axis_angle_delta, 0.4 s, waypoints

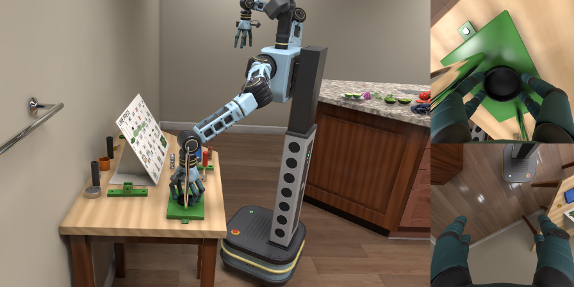R 343 -227 1241, 0 0 -100, 0 100 0, 112, tips 19 -66 131, 19 66 131, -19 66 131, -19 -66 131. L 116 711 794, 0 0 -100, 100 -5 0, 58, tips 19 38 131, 19 -36 131, -19 -37 131, -19 37 131. Base. Camera -429 1611 1455, 41 -83 -39, -88 -47 6

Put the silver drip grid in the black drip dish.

right position: 0.0 0.0 0.0; rotation: 0.87 -0.50 0.00 0.1
left position: -0.1 0.0 0.7; gripper: 6.5; thumb: 0.0 0.2 0.0; index: 0.0 -0.4 0.0; middle: 0.0 -0.2 0.0; ring: 0.0 0.2 0.0
base: 0.0 0.0 -0.1
